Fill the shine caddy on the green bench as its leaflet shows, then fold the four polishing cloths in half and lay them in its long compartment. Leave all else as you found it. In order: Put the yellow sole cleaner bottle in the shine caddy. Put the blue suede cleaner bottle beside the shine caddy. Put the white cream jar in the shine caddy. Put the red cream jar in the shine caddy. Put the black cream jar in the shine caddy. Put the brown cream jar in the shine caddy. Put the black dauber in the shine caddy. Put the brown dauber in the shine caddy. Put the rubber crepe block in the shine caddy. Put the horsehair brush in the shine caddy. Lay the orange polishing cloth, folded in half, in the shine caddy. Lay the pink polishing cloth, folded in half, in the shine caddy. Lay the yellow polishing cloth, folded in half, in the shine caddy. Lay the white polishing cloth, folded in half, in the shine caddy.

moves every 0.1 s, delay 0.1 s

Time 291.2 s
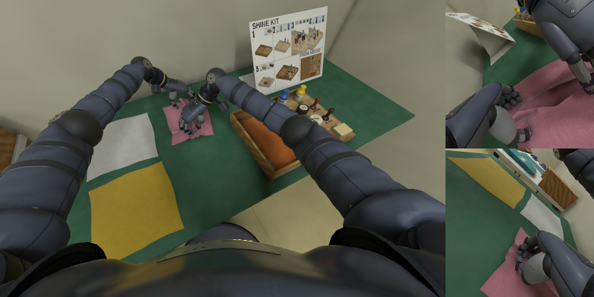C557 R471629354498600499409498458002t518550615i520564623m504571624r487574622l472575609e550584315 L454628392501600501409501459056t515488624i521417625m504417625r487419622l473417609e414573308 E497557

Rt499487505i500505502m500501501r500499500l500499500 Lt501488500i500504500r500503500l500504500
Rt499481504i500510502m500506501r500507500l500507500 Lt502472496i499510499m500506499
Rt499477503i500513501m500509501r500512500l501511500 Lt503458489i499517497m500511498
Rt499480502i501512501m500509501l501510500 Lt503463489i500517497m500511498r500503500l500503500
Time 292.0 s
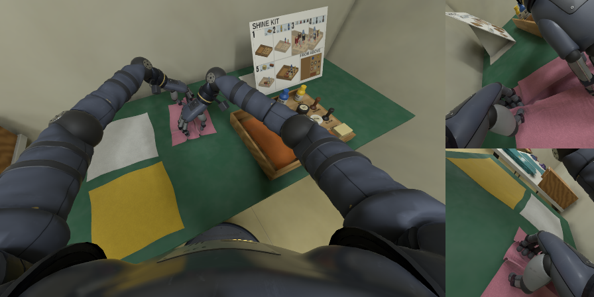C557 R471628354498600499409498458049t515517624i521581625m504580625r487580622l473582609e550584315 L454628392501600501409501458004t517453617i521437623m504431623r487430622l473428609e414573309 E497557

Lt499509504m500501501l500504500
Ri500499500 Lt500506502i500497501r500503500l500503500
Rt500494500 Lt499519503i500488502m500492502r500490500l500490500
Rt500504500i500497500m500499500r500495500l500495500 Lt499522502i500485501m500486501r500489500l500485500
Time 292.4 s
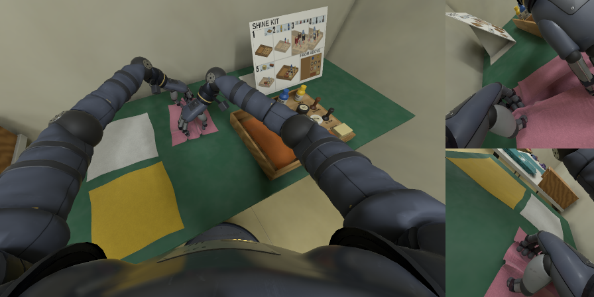C557 R471628354498600500409498458054t515511624i521580625m504580625r487580622l473582609e550584315 L454628392501600501409501459015t516464622i521435624m504432624r487435622l472433609e414573308 E497557

Rt501513499i500494499m500497499 Lt499521501i500484501m500484501r500489499
Rt501520498i500491499m500495499 Lt500517500m500488500r500493499
Rm500495499r500497500l500497500 Lt500514500i500499500
Rt501510499i500497500r500496500l500496500 Li500502500
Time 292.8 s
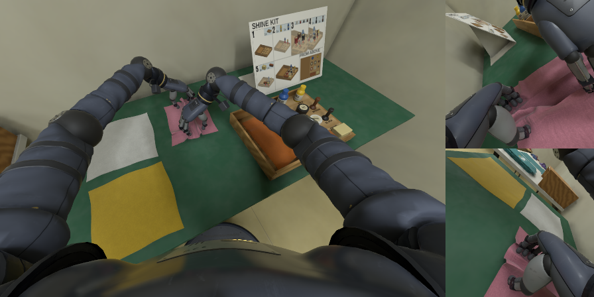C557 R471628354499600500409499459043t515517624i521574625m504577625r487575622l473577609e550584315 L454628392501600501409501459050t515484624i521418625m504418625r487423621l472419609e414573308 E497557

R499500500500500500500t501505500i500497500m500496500r500494500l500494500 L499500500t500507500i500503500m500499500
Rt500503500i500497500m500496500r500494500l500495500
Rt500504500i500496500m500496501l500496500 Lt500502500m500503500
Rt500504499i500496499m500496500r500496500l500496500 Lt500496501m500505500
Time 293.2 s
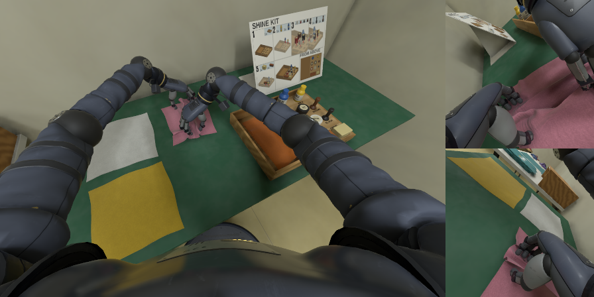C557 R471628354499600500409499458027t516528623i521569625m504571624r487568622l473571609e550584315 L454628392501600500409501459060t515493624i521420625m504415625r487420621l472418609e414573308 E497557

Ri500496500m500496500r500497500 Lt500494501m500505500
Rt500501500i500498500r500496500l500497500 Lt500494500m500504500
Rt500498501l500498500 Lt500494500
R501500501t500497501r500497500l500497500 L502501501t500494500m500501500
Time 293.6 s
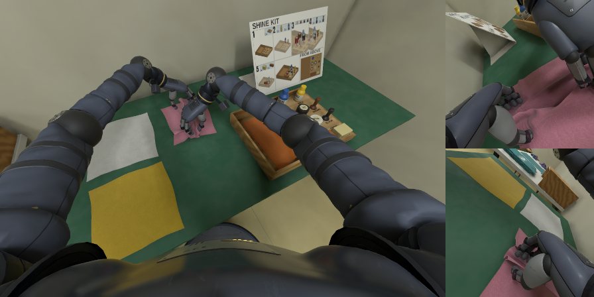C557 R471628354499600500409499458020t516531623i521565625m504568625r487564622l472567610e550584315 L454628392501600500409501458053t515489625i521421625m504420625r487420621l472418609e414573308 E497557

Rm500499500
Rt500498501i500501501 Lt500495500
Rt500498501
hold
Ri500499500m500499500r500498500l500499500 Lt501497499i500498500m500498500r500498500l500498500
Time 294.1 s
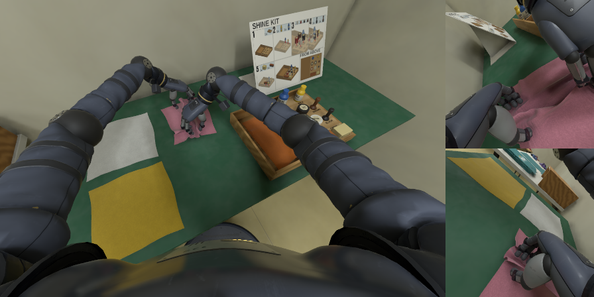C557 R472628354499600500409499458024t515528624i521566625m504567625r487562622l472564610e550583315 L454628392501600500409501458050t515486625i521421625m504421625r487420621l472418609e414573309 E497557

Ri500501500r500500499l500500499
Rt500497500i500502500m500502500r500504500l500504500 Lt500496499i500501500m500501500r500501500l500501500
Rt500496500i500504500m500504500r500508500l500508500 L500501500t500495500i500503500r500507500l500507500
R500501500t500496500i500504500r500508500l500508500 Lt500490500i500506500m500503500
Rt500496500i500504500 Lt501489499i500507499m500504499r500505500l500505500
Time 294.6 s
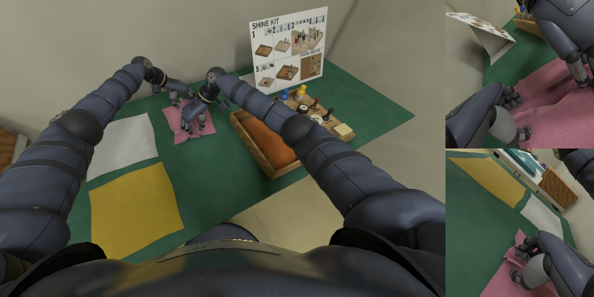C557 R472628354499600500409499458027t515526624i521567625m504568625r487566622l472568609e550583315 L454628392501600501409501459047t515483624i521421625m504421625r487421621l472420609e414573309 E497557

Ri500502500 Li500506499m500504499r500504500l500503500
Lt501489498i500507499m500505499r500505500l500504500
Rt499497501 L500501500t500494499i500504500m500504500l500504500
Rt499496501 Lt500494499i500505500m500504500r500503500l500504500
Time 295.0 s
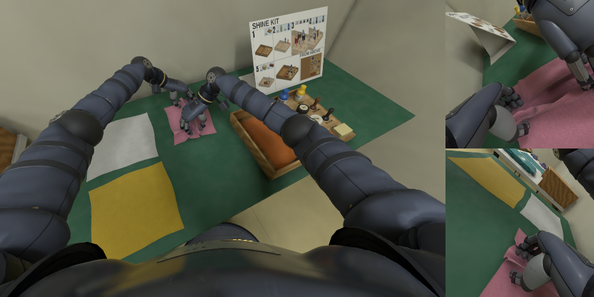C557 R471628354499600500409499458031t515525624i521570625m504570625r487571621l472573609e550583315 L454628392501600500409501459028t516471623i521429625m504426624r487429621l472427609e414573309 E497557

Lm500504501r500503500l500504500
Lt500495499i500506499m500504500r500503500
R500500500t500498501i500499500m500499500r500499500l500498500 Lm500504500r500504500l500503500
R500499500t500507499i500497500r500495500l500495500 Lt501490497i500508498m500505499r500504500l500503500
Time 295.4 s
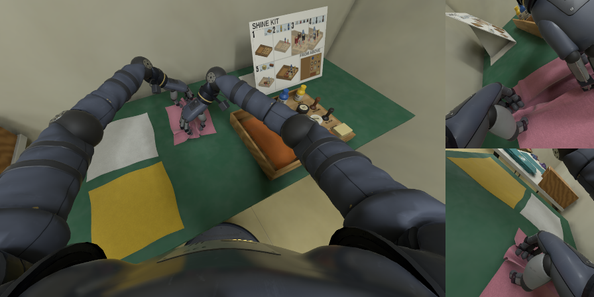C557 R471628354499600500409499458032t515524624i521571625m504570625r487571621l472573609e550583315 L454628392501600501409501458020t516467622i521432625m504430625r487432621l472431609e414573309 E497557

R501498501t502521495i499490498m500495499 Li500506499m500505499l500503500
Rt504535486i499482494m500491497r500495500l500496500 Lt502482493i500511497m500508498r500502500l501503500
Rt505536482i499479493m500488496r500496500l500497500 L500499500i500509497m500507498r500502500l501503500
Rt503521489i500486495r500496500l500496500 L500498500t501490497i500508498r500503500l500503500
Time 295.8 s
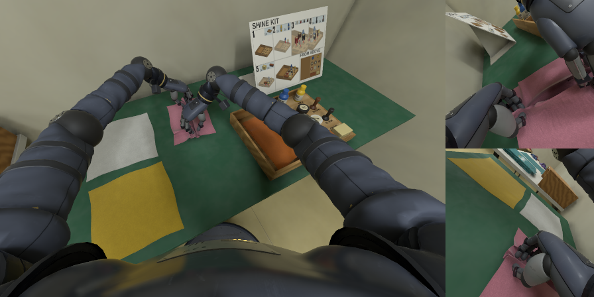C557 R472628354499600500409499458000t517546618i520560623m504563623r487565621l472567609e550583315 L454628392501600500409501459001t517455619i521440623m504437623r487437621l472435609e414573308 E497557

Ri500485495m500494499r500496500l500496500 Lt501488495i499510497m500505499r500503500l500503500
Rt502515493i500485495r500496500l500496500 Lt500490496i499510497r500503500l500503500
Rt502519489i499482493m501493498l500497500 Lt501484492i499515495m500507498r500503500l500503500
Rt503523487i498479492m501491498r500497500l501497500 Lt503474485i499520492m500509497
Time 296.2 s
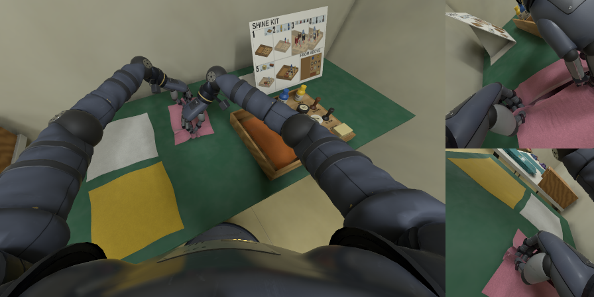C557 R472627354499600500409499458000t517549618i521561624m504559623r487561622l472563609e550583315 L454628392501600500409501459000t517455619i520439624m504440623r487440621l472438609e414573308 E497557

Rt503523486r500497500l501497500 Lt503473484i500521491m501509496r500502500l500502500
Rt504524486i500478491m500491497r500497500 Lt504473484i500522491m501509497r500502500l500502500
Rt505525484i502476490m500491496r500497500l500497500 Lt504473483i500524490m501510496r500502500l500502500
Lt503472483r500502500l500502500
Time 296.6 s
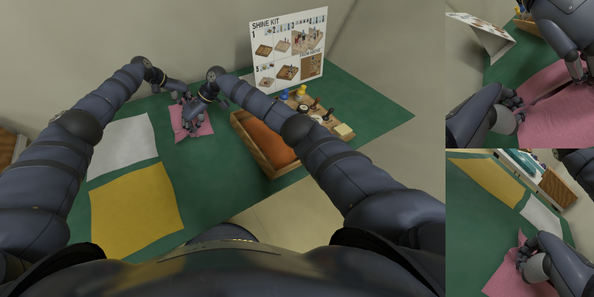C557 R472627354499600500409499458000t517549618i520561625m504558624r487557622l473559609e550583315 L454628392501600501409501459000t518453620i522439625m505441624r487442621l472441609e414573308 E497557

Rt504524485m501490496r500498500l500498500 Li504525490m500509496r500502500
Ri497477490r500498500 Ll500501500
Rm501489496l500499500 Lt503473483i503526489m501510496r500502500l500501500
Rt505525484i498476489l500498500 Lt501473483i500527489l500502500
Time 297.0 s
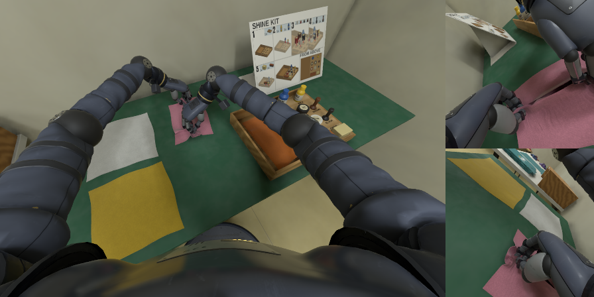C557 R472627354499600500409499458000t515551618i522559625m504558624r487555622l473557609e550583315 L454628392501600501409501459000t520451619i520438625m504445623r487445621l472443609e414573308 E497557

Rm501488495r500498500 Lr500502500
Ri497476489 Lt500472482i498528488
R500501500 Lm500507497l501501500
hold
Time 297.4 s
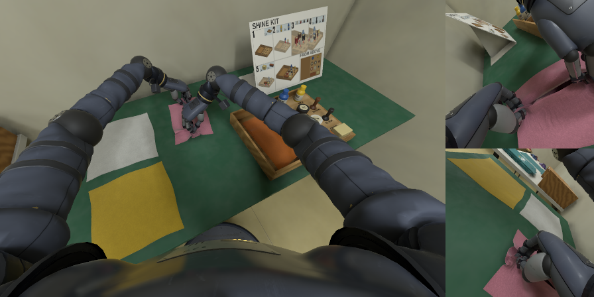C557 R472627354499600500409499458000t514551618i521559625m504558625r487553622l472555609e550583315 L454628392501600501409501459000t520451619i519438626m505447623r487447621l472445609e414573309 E497557

Rt505526483i496476489l500499500 Ll500501500
Lr500501500
R500499500m500487494 L500500500i500529488
R500497500r500499500 L500498500
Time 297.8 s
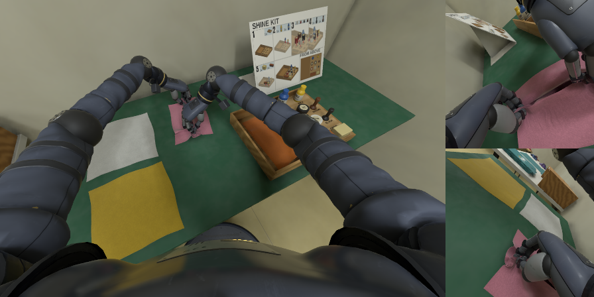C557 R472627354499600500409499458000t514551618i522557625m504558625r487553622l472554609e550583315 L454627392501600501409501459000t520451620i519438626m505447623r487448621l472446609e414573309 E497557

R500494500 L500495500t501471481m500507496
R500491500t507527483i498476488 L500491500m500508496r500501500l500501500
R500488500 L500487500i498529487
R500485499i498475488r500499500l500499500 L500485500t500470481
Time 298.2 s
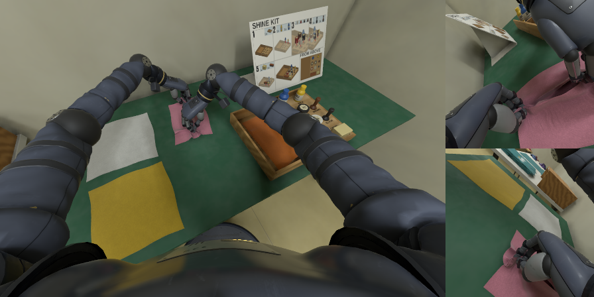C557 R472625354499600500409499459000t514551619i521558625m502558625r487552622l472554609e551582315 L454625392501600500409501459000t521452620i521438626m504448623r487448621l472446609e413572308 E497557

R500482499m502486494 L500483499
R500480500 L500480500
R499479500t507527482 L500478500t500470480i498530486m500508496r500501500l500501500
R500479500i498474488m503486493r500499500l500499500 L500478500
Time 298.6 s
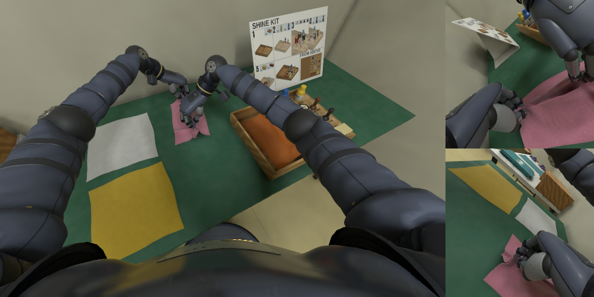C557 R472617354499600500409499459000t514552619i522558626m502557626r487552622l472553609e551579317 L454617392501600501409501458000t521451620i522438627m504448623r487449621l472447609e411568309 E497557

R500479500 L500479500
R500479500 L500479500t501470480i499531486
R500479499 L500479499
R500479499 L500478500
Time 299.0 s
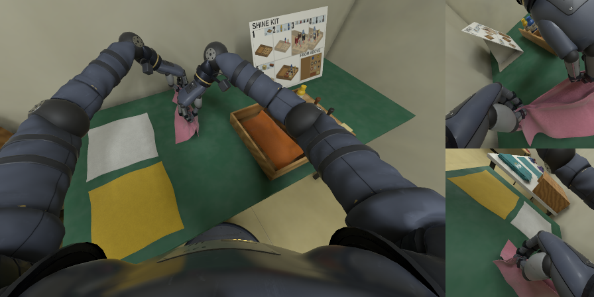C557 R472608354499600500409499459000t514552619i521558626m504558626r487551622l472552609e551575318 L454608392501600501409501459000t521451620i521438627m503449623r487450621l472448609e410564309 E497557

R500479500 L500479500
R500479500 L501479500e499488501
R500480500 L501480500e498486500
R500482500 L500482500e499488500
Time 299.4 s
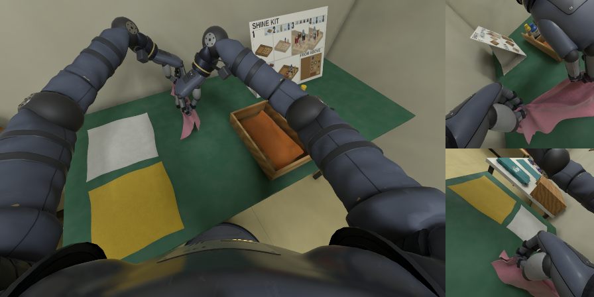C557 R471599354499600500409499458000t514552619i521558626m504558626r487551622l472552609e551570319 L454599392501600501409501458000t521451620i521438627m503450623r487450621l472448609e410559309 E497557

R500485500 L500485500e501492501
R500489500 L500488500
R500491500 L500491500
R500493500 L500493500
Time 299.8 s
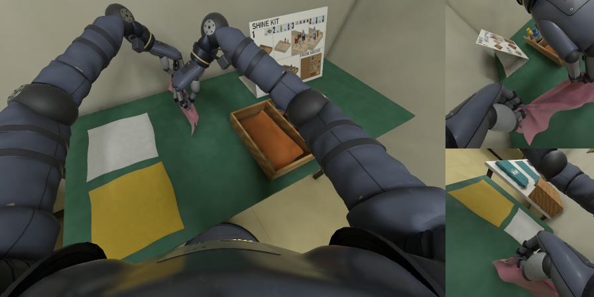C557 R471593354499600500409499459000t514552619i521558626m504558626r487551622l472552609e550568320 L454593392501600501409501458000t521451620i521438627m503450623r487450621l472448609e410556310 E497557

R500495499 L500495500
hold
R501500500
hold
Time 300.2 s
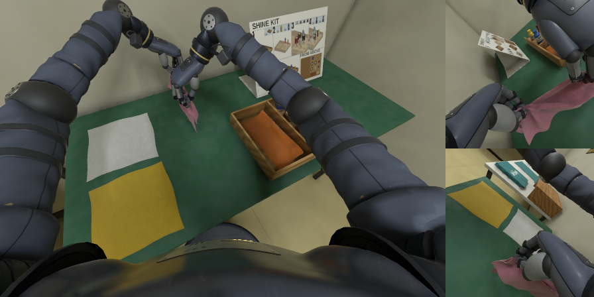C557 R471591354499600500409499458000t514552619i521558626m504558626r487551622l472552609e550567320 L454591392501600500409501459000t521451620i521438627m503450623r487450621l472448609e410556310 E497557

hold
hold
hold
hold
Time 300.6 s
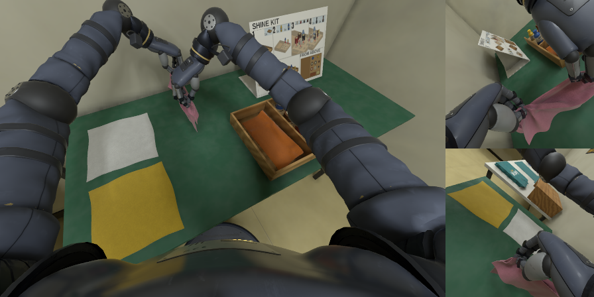C557 R472592354499600500409499459000t514552619i521558626m504558626r487551622l472552609e550567320 L454591392501600500409501459000t521451620i521438627m503450623r487450621l472448609e410556310 E497557

hold
hold
hold
hold
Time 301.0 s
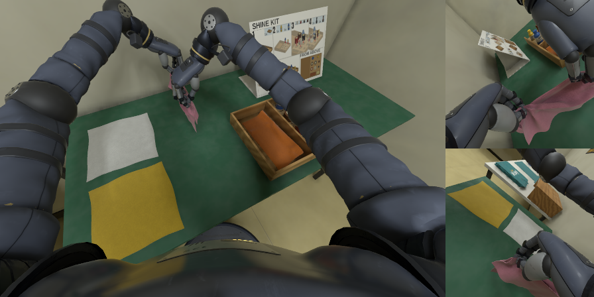C557 R472592354499600500409499459000t514552619i521558626m504558626r487551622l472552609e550567320 L454591392501600500409501459000t521451620i521438627m503450623r487450621l472448609e410556310 E497557

hold
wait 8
R498502499 L501501500
R496504498 L502502500
R494506497 L502503499
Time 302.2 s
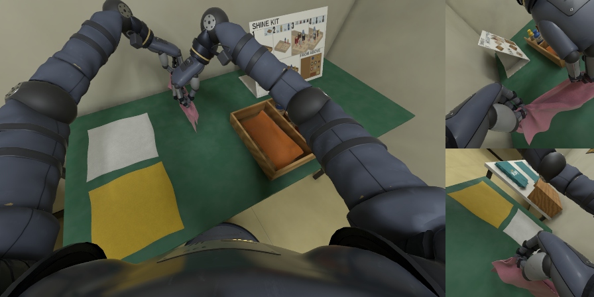C557 R471592354499600500409499459000t514552619i521558626m504558626r487551622l472552609e550567320 L454592392501600501409501458000t521451620i521438627m503450623r487450621l472448609e410556310 E497557

R492505497 L502504499
R490505496 L501505499
R489505495e495499500 L501506499
R490505495 L500508499
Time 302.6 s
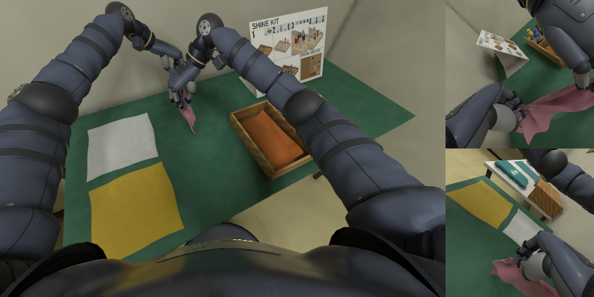C557 R468594353499600499409499458000t514552619i521558626m504558626r487551622l472552609e548568320 L455593392501600501409501459000t521451620i521438627m503450623r487450621l472448609e410557310 E497557

R492505496 L500509499
R495510497 L500511499
R497513498 L500513499
R498514498 L499515499
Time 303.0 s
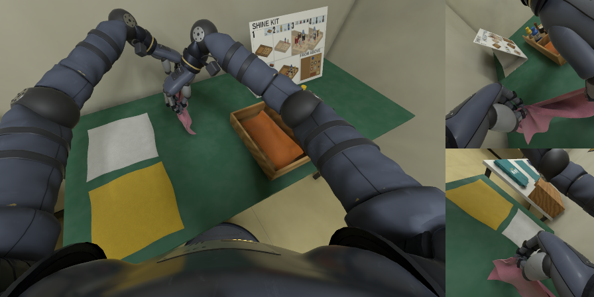C557 R464598351499600500409499459000t514552619i521558626m504558626r487551622l472552609e546570319 L455598392501600500409501459000t521451620i521438627m503450623r487450621l472448609e409560309 E497557

R499514499 L499514499
R503513501 L498511500
R507511503 L498509500
R511511505 L498508500
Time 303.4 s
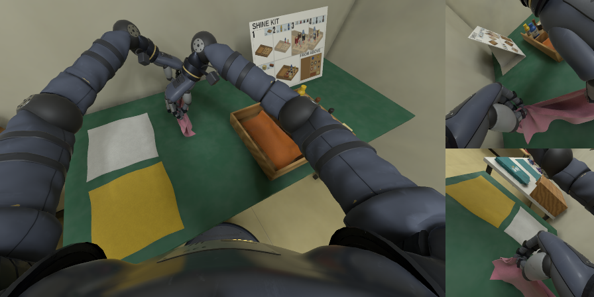C557 R465604351499600500409499459000t514552619i521558626m504558626r487551622l472552609e547573318 L454603391501600500409501459000t521451620i521438627m503450623r487450621l472448609e409563309 E497557

R515510507 L498507500
R517509508 L497507500
R516509507 L497507499
R513509506 L497506499
